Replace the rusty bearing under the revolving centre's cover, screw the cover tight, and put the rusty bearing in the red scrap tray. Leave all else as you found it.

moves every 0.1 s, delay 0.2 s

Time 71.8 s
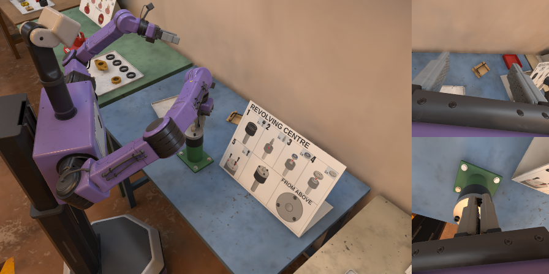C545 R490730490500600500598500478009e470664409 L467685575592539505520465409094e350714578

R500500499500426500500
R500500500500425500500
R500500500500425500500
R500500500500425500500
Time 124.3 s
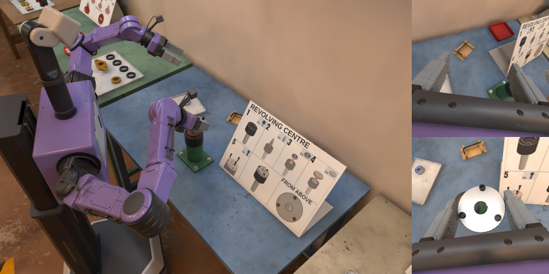C545 R490706467542570557580500440073e463670355 L473688539584553488496483402094e361698583

R510485457 L509534438508519506500
R508488466 L508538440507520505500
R505493479 L508541442506520504500
L508542445506520504500
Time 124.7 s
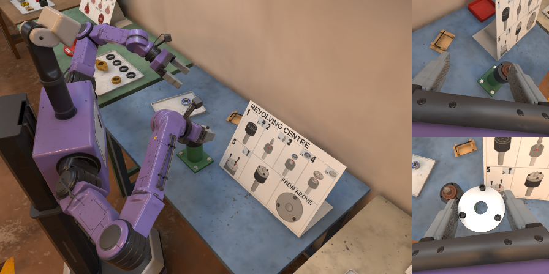C545 R494699450541570558582500442073e452677339 L476698517575562476475493403094e372685584

L507539449505518503500e544482490
R500500500 L506535454505517503500e543487489
L505529462503514502500e537492489
L504523470503511501500
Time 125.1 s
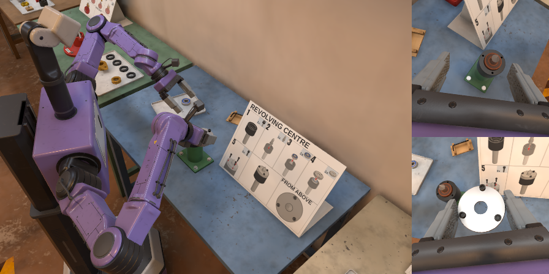C545 R495698446541570558581500442073e449679336 L479712498565567465454498411094e386676581

L503513482501507500500
L501506492
hold
hold
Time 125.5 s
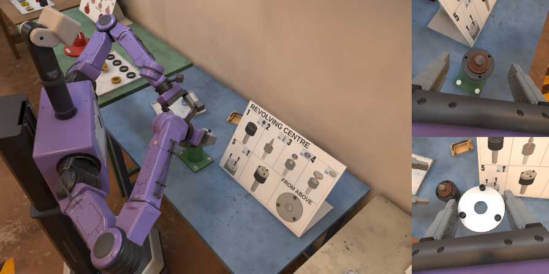C545 R495698446541570558581500442073e449679336 L480719488559570459443500418094e398673577

hold
L506510496500500500472
L511521492
L514528490
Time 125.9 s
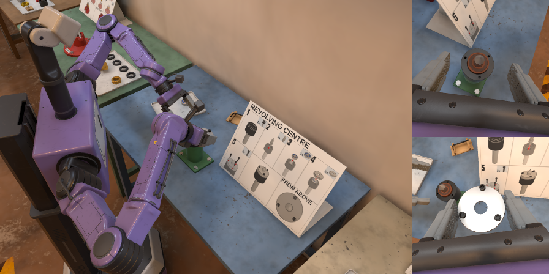C545 R495698446541570558581500442073e449679336 L480719488559569459443500418094e398673577

L513526491
L510521493
L507516495
L504509497
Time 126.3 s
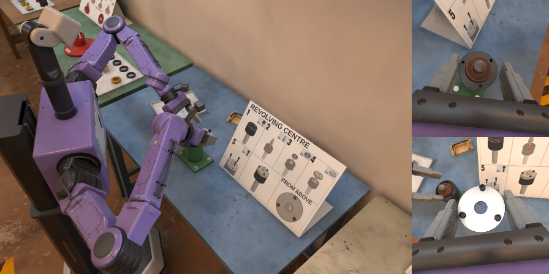C545 R495699446541570558581500442073e449679336 L485728484559570459443500418066e405674575

hold
hold
L500500500
hold
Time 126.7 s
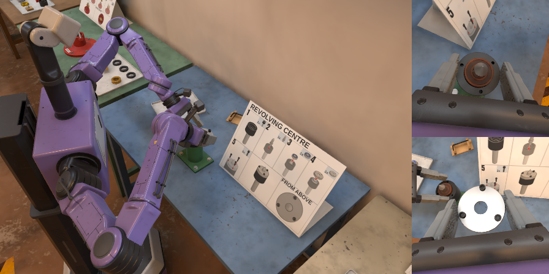C545 R495698446541570558581500442073e449679336 L486731483559569459443500418066e408675574

L500500500500500500470
hold
hold
hold
hold
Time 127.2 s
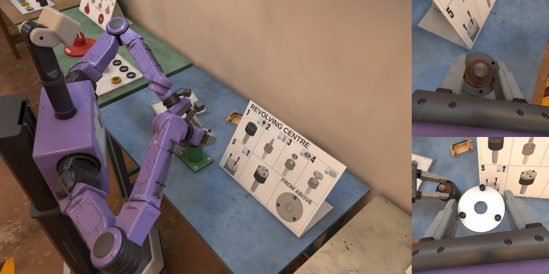C545 R495698446541570558581500442073e449679336 L487731483559569459443500418046e408675574

L500496500
L500492500
L500485500
L499481500
L499478500
L500475500
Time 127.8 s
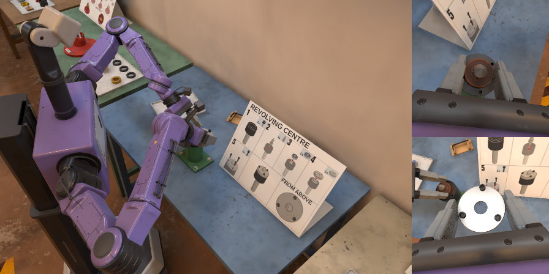C545 R495699446541570558581500442073e449679336 L487729483559570459443500418046e408674574

L500471500
L500470500
L499478500
hold
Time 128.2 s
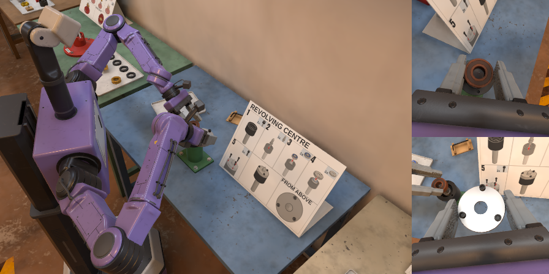C545 R495699446541570558581500442073e449679336 L487721483559569459443500418046e406671573

hold
hold
L505496515500497500500
L509492531500494500500
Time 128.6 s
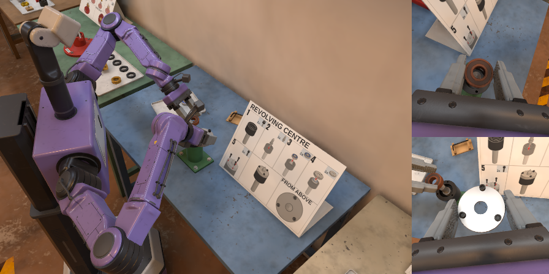C545 R495698446541570558581500442073e449679336 L486716483559570459443500418046e404669573

L515491549500491500500
L517496557500489501500
L519508561501487501500
L519522560501485501500
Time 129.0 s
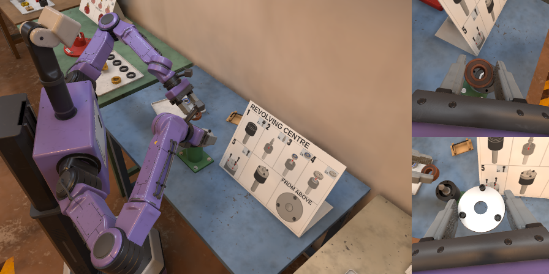C545 R495698446541570558581500442073e449679336 L489714492561570462447500415046e400671576

L517538552501485500500
L513550544500485500500
L510557534500487499500
L508559528500488499500
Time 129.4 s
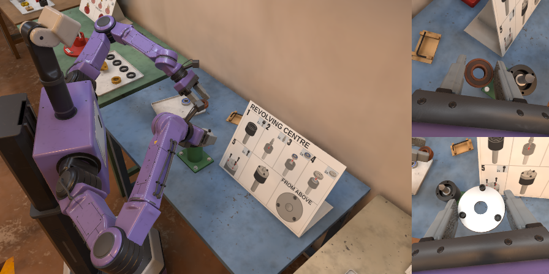C545 R495698446541570558581500442073e449679336 L496720512566570473462500408046e394676579

L506556523500490499500
L505552520500490500500
L504548517500491499500
L504544513500492499500
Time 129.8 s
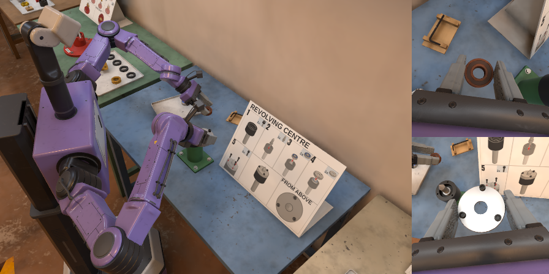C545 R495698446541570558581500442073e449679336 L500739523570570483476500403046e395682581

L502540510
L501536506
L500531503
L500527501
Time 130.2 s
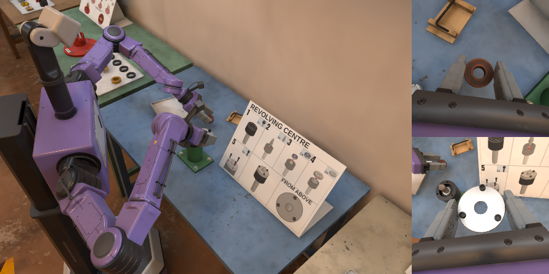C545 R495698446541570558581500442073e449679336 L501755529571569489486500401046e398688581

L500521500
L499516500
L499509500
L499504499
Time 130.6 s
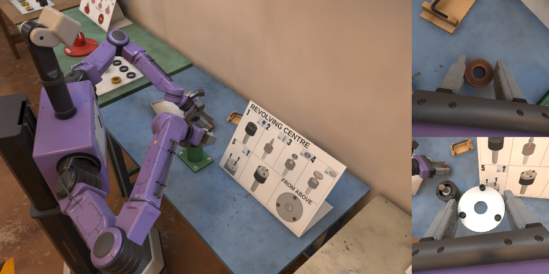C545 R495698446541570558581500442073e449679336 L502765530571569489486500401046e401692580

hold
hold
hold
L500501500500500500522
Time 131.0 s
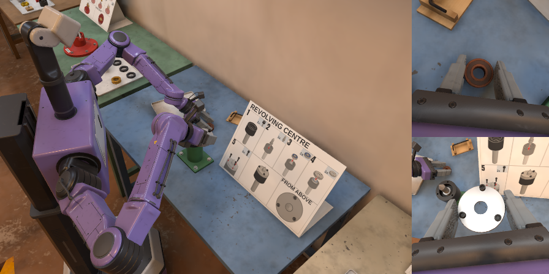C545 R495698446541570558581500442073e449679336 L502768530572569489486500401046e402693580

hold
hold
hold
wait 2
L499497500
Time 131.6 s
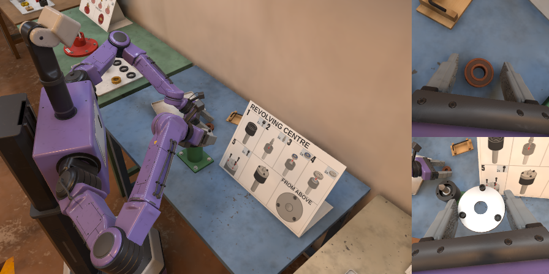C545 R495699446541570558581500442073e449679336 L502768530571569490486500401068e402693580

L499485500
L499471501500499500500
L494459508500498500500
L487457517500496501500e470489507
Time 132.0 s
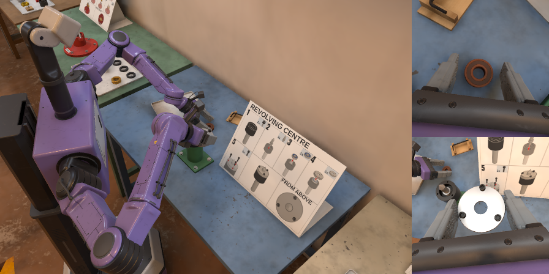C545 R495698446541570558581500442073e449679336 L502765530572569489486500401068e401693580

L476469530500493501500
L467484542500489501500
L461496550500487502500
L459501553500486502500
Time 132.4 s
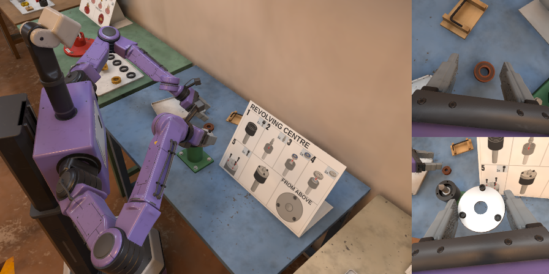C545 R495699446541570558581500442073e449679336 L496753536572570494491500400068e392689583

L459502552500487501500
L459503552500487501500
L460503550500487500500
L462503548500488501500e447525485
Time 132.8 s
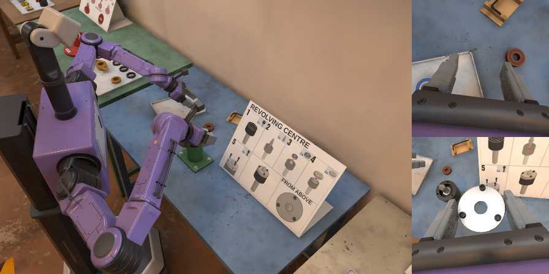C545 R495698446541570558581500442073e449680336 L483752554571570505507500400068e371697585

L467502542501489500500e457520484
L473502536501491501500
L482502523501494500500
hold
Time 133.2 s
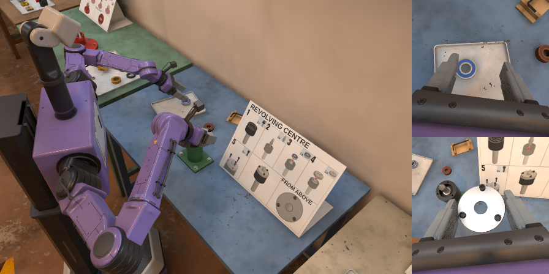C545 R495698446541570558581500442073e449679336 L470753570570570514521500402068e352706580

L498500503500499500500
L500500500
hold
L501502500
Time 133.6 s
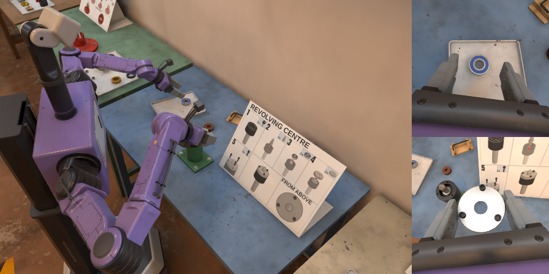C545 R495698446541570558581500442073e449679336 L467753574569570517524500403068e346709577

L508510501
L516520503
L520527503
L517529503
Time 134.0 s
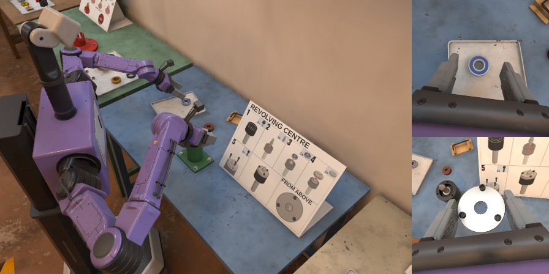C545 R495698446541570558581500442073e449679336 L468755574569571517524500403068e347709578

L510525502
L504520501
L501512500
hold
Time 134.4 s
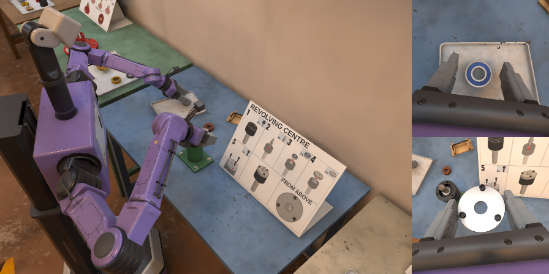C545 R495699446541570558581500442073e449679336 L474764575569571517524500403068e356705582

hold
hold
L499500499
hold
L499500500500500500468
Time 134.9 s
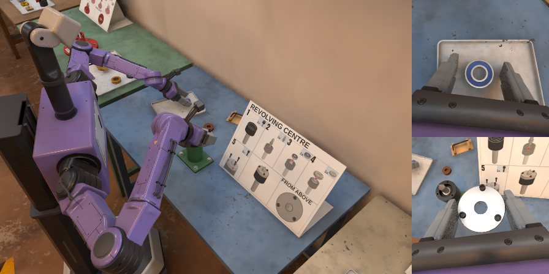C545 R495699446541570558581500442073e449679336 L474767575569571517524500403068e358704582

L500500500
hold
hold
L500499500
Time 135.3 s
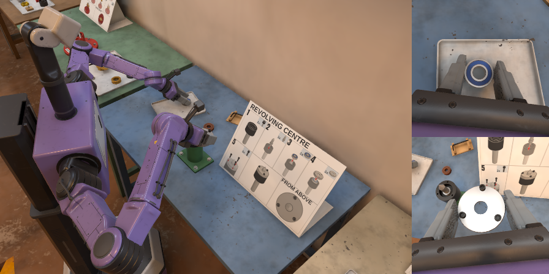C545 R495698446541570558581500442073e449679336 L474767575569571517524500403046e358704582

L500495500
L500490500
L500483500
L500478500
L500472500
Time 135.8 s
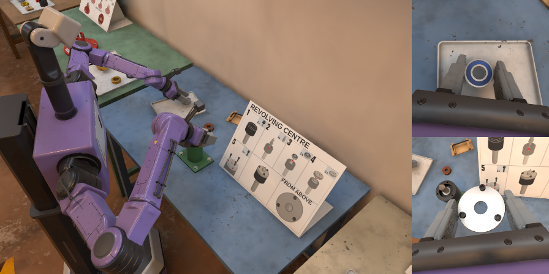C545 R495699446541570558581500442073e449679336 L474765575569571517524500403046e357704582

L499470500
L499478499
hold
L500497500
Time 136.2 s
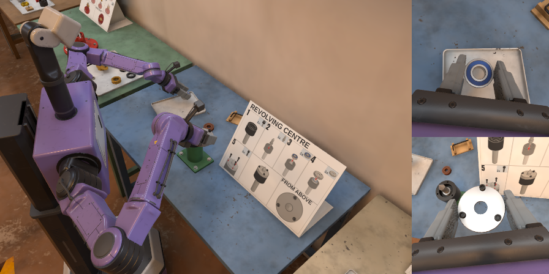C545 R495699446541570558581500442073e449679336 L474756575569571517524500403046e355705581

hold
hold
L501487490500503501500
L503474479500507501500
L505459467500511502500
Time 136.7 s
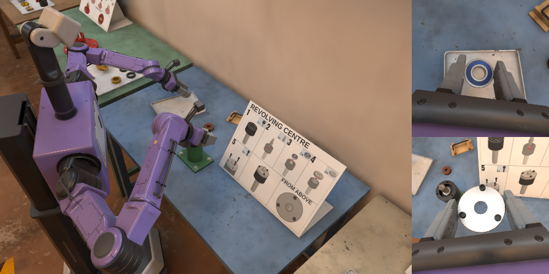C545 R495699446541570558581500442073e449679336 L474754575569571517524500403046e355706581

L506453461500513502500
L507448457500514502500
L507446455500515502500
L507446453500516502500
